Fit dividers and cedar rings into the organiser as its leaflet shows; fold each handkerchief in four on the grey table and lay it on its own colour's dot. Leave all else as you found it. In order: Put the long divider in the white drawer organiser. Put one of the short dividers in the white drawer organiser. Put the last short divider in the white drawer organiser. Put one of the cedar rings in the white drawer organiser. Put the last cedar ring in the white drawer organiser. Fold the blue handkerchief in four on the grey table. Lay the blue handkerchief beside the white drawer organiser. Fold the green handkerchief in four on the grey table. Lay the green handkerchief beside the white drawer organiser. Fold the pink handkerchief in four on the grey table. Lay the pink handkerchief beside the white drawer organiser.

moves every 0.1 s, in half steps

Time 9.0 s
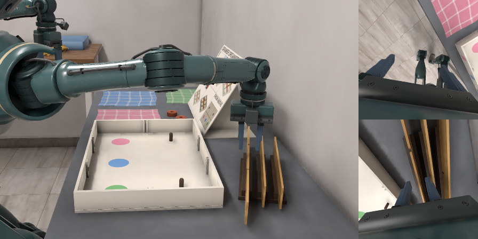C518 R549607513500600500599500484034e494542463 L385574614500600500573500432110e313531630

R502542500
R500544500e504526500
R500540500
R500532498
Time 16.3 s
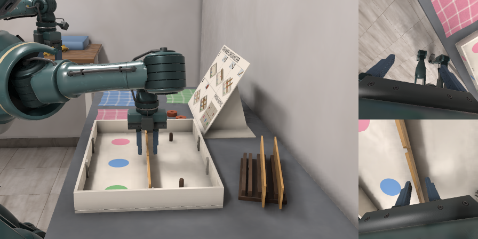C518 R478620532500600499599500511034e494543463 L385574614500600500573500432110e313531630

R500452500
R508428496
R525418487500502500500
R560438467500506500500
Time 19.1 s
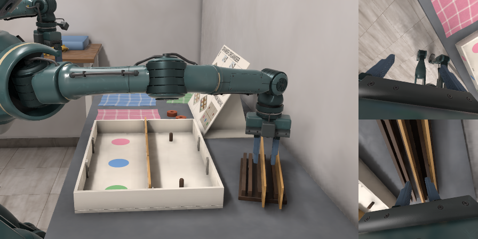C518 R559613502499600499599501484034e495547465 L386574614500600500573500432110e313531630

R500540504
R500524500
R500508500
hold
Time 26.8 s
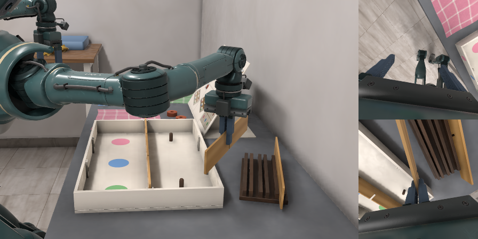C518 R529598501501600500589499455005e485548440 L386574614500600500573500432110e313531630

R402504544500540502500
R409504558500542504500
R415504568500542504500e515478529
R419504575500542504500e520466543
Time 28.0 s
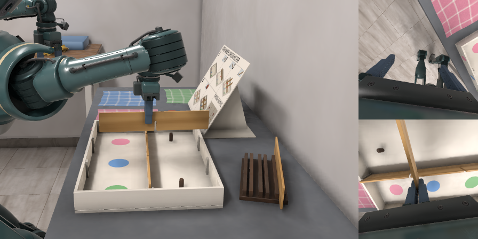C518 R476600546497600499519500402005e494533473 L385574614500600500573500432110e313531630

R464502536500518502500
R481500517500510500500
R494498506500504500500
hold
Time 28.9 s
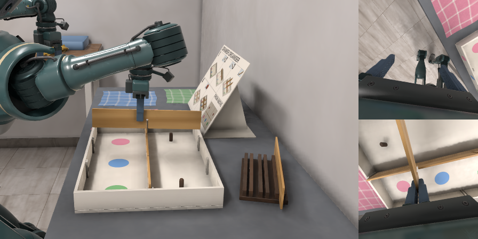C518 R471601550496600499510500401005e494531480 L385574614500600500573500432110e313531630

R494520496
R498520498
R500520500
R502518502
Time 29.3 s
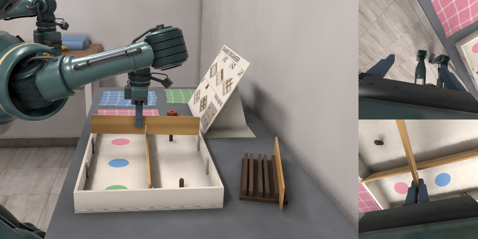C518 R470606550496600499511500401005e494533480 L385574614500600500573500432110e313531630

R506514500
R508512500
R508516500500500496500
R504524500500500494500
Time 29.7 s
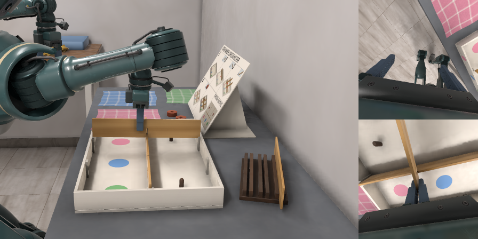C518 R471608550497600499511500401005e494534481 L385574614500600500573499432110e313531630

R502528500500500494500
R500532500
R500534500
R500534500
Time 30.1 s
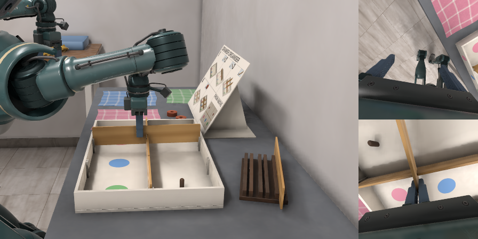C518 R471614550501600499511499401005e495536483 L385574614500600500573499432110e313531630

R502530500
R502526500
R502524500
R502522500
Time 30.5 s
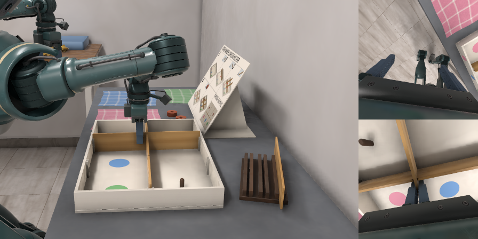C518 R471619550500600499511499401005e495539484 L385574614500600500573499432110e313531630

R502516500
hold
hold
R502508500500500500529
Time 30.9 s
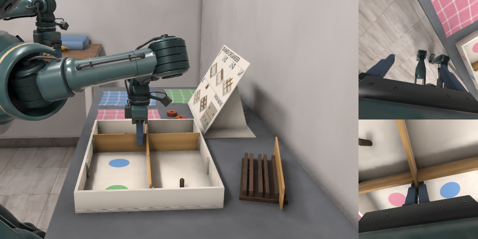C518 R471620550499600499511499401005e496539484 L385574613500600500573499432110e313531630

R502502500
hold
hold
hold
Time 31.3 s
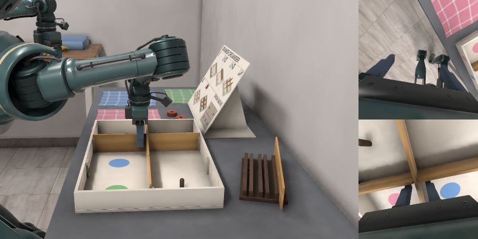C518 R471620550499600499511499401034e496539484 L385574614500600500573500432110e313531630

hold
hold
hold
R500478500
R500452498e495474488
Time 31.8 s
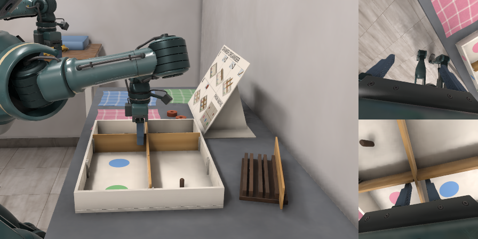C518 R471617550500600500511500401034e495538484 L386574614500600500573500432110e313531630

R506428492500498500500e493466474
R519420479500494500500e492472456
R546440450500480500500
R573472423500464500500
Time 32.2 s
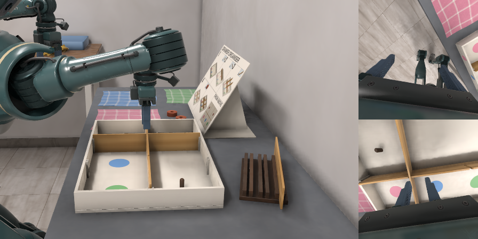C518 R478603542500600500522500402034e494534473 L385574614500600500573499432110e313531630

R586490410500458500500
R588498408500460500500
R590500408498460498500
R590498408498460498500
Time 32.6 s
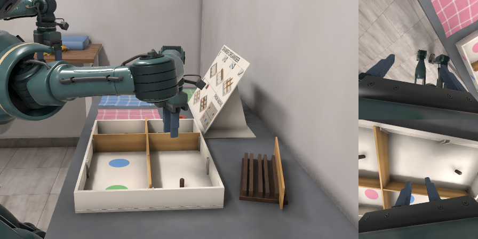C518 R498602522500600500551500414034e490543450 L385574614500600500573499432110e313531630

R594498410500458498500
R598498416500458498500
R605496425498458498500
R611492435498458498500
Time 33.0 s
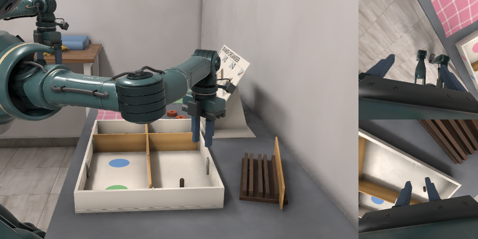C518 R520601505500600501575501434034e484550439 L385574614500600500573499432110e313531630

R615490445498458498500e505488512
R618490451498458498500e517476531
R622488459500460498500e524472547
R620488463500460498500e529474561
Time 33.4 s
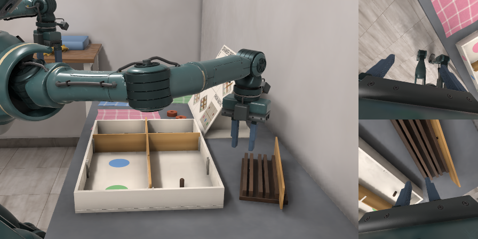C518 R546598494499600501592502460034e487546444 L385574614500600500573500432110e313531630

R607490469498464496500e529476569
R595492474498468496500
R575492481500476496500
R557494486500482498500
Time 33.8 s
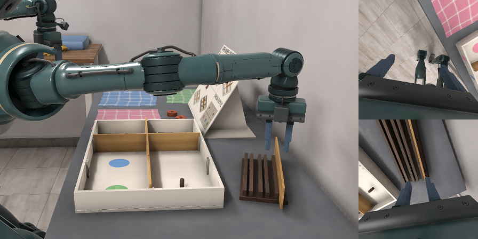C518 R564597488499600501598501480034e493543460 L386574614500600500573500432110e313531630

R534496493498490498500
R514500501498496498500
hold
R500500500
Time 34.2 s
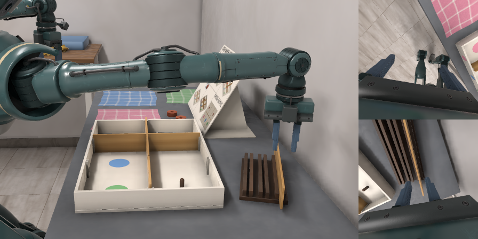C518 R567597488500600501599500484034e495543466 L385574614500600500573500432110e313531630

hold
hold
R502512510
R505528526
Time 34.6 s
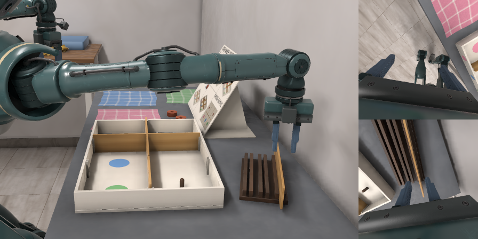C518 R567598489500600500599500484034e495543467 L385574614500600500573500432110e313531630

R508544544
R510558554
R508562548498500500500
R505558530
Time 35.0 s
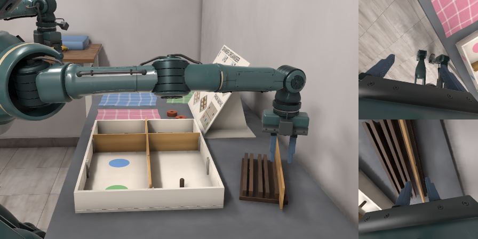C518 R569611500500600499599500484034e497549477 L386574614500600500573500432110e313531630

R503550516
R502544504
R500528502
R500510500
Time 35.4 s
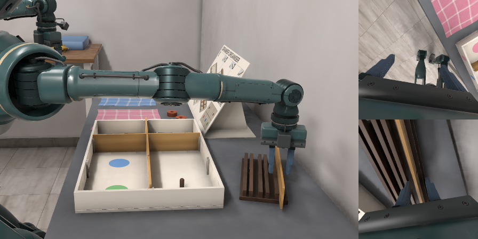C518 R569619501500600500599500484034e497554480 L386574614500600500573500432110e313531630

hold
hold
R500500500500500500466
hold
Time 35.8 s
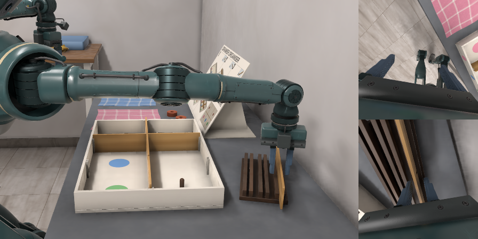C518 R569619501500600500599500483024e497554480 L385574614500600500573500432110e313531630

hold
hold
hold
hold
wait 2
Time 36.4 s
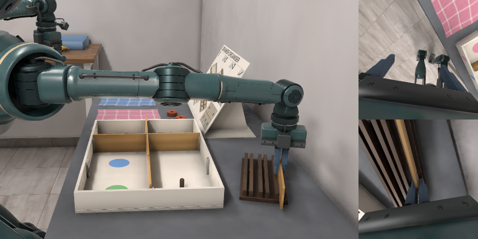C518 R569619501500600500599500484005e497554480 L385574614500600500573500432110e313531630

R500478500
R500454500
R498432500
R492422498
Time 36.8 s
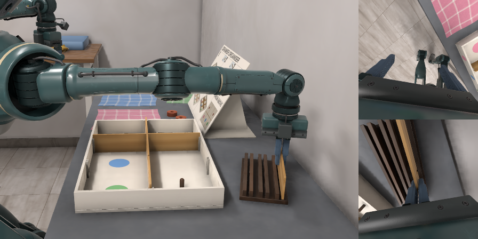C518 R569610501500600500599500484005e497550479 L386574614500600500573500432110e313531630

R472432497500506500500
R454450494500510500500
R438468493502514500500
R420486493502518502500
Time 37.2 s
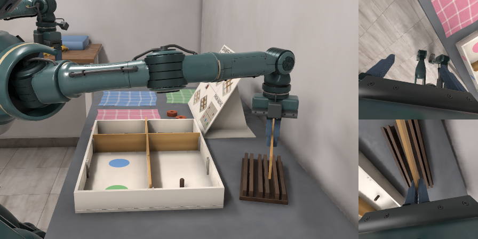C518 R560598500501600500597499477005e494543463 L385574614500600500573500432110e313531630

R406498492500520502500
R398502492500522502500
R396504493502524502500
R396504497502524502500
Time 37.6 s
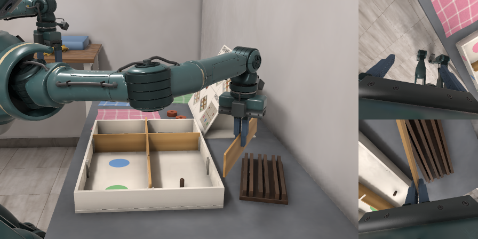C518 R538598498501600500592499460005e487547443 L385574614500600500573499432110e313531630

R396504501500524502500
R400504506498532504500
R407502510500542504500
R413504514500546504500
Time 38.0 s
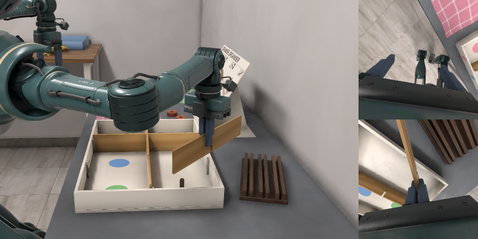C518 R517598499501600500579499439005e481553433 L385574614500600500573500432110e313531630

R415504516500548504500
R415504518500548504500
R413504520498548504500
R413504522498548504500
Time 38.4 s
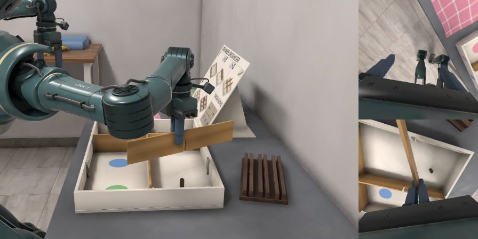C518 R498599502499600499552500415005e479555431 L385574614500600500573500432110e313531630

R417504522500548504500
R419504520500548504500
R427504519500542504500
R445502516500532502500
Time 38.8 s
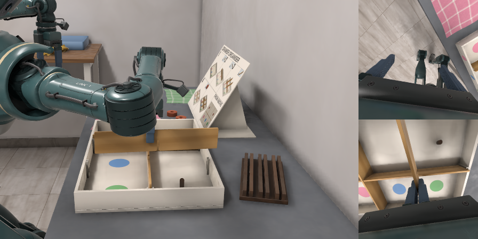C518 R480600507497600499520500402005e480554433 L385574614500600500573500432110e313531630

R464502510500522502500
R482500505
hold
R502500500500500500500
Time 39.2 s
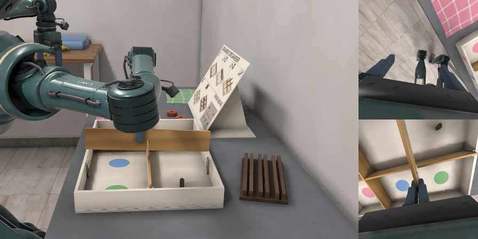C518 R475600508496600500510500401005e481553434 L386574614500600500573500432110e313531630

R502500500
hold
hold
R498506500
R496512502
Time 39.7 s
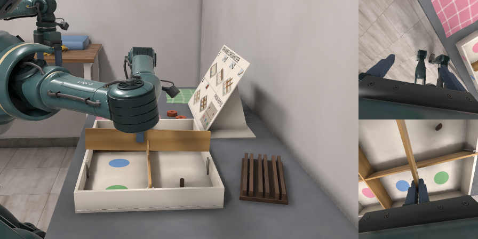C518 R475601508496600500510500401005e481553434 L385574614500600500573500432110e313531630

R496516502498498500500
R498518500
R500520500
R502520500
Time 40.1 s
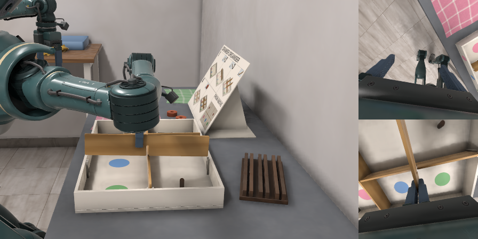C518 R475605508496600499511499401005e481553434 L385574614500600500573500432110e313531630

R504514500
R508510500
R508516500500500496500
R506524500502500492500
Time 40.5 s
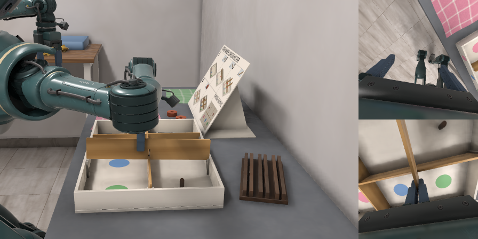C518 R475607508498600499511499401005e481553434 L385574614500600500573499432110e313531630

R502528500502500494500
R500530500
R500532500
R502534500
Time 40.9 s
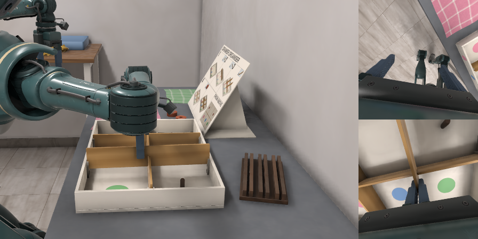C518 R475613508501600500511500401005e481554434 L385574614500600500573499432110e313531630

R502532500
R502526500
R502524500
R502524500
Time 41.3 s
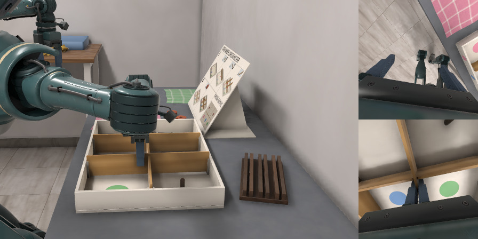C518 R475618508501600500511500401005e481555434 L385574614500600500573499432110e313531630

R502518500
hold
hold
R502508500500500500529
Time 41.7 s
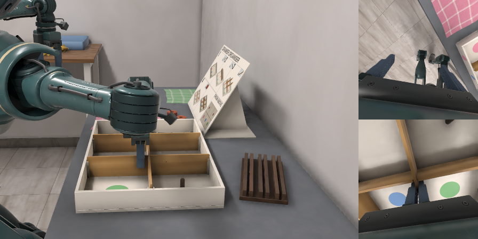C518 R475619508500600500511500401005e482555434 L385574614500600500573499432110e313531630

R502504500
hold
R500496500
hold
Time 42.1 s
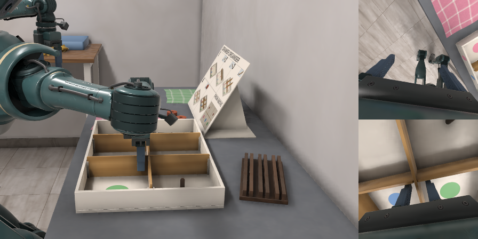C518 R476620508500600500511500401034e482555434 L385574614500600500573500432110e313531630

hold
hold
hold
R500478500
R498454502
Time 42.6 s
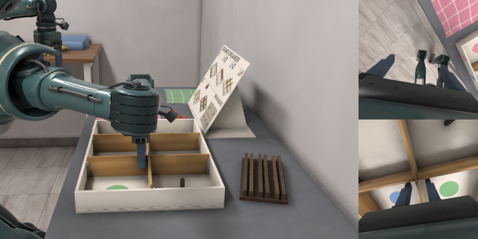C518 R476616509500600500511500401034e481555434 L386574614500600500573500432110e313531630

R497432512
R497422530
R493444568e545452576
R489474604e557438615
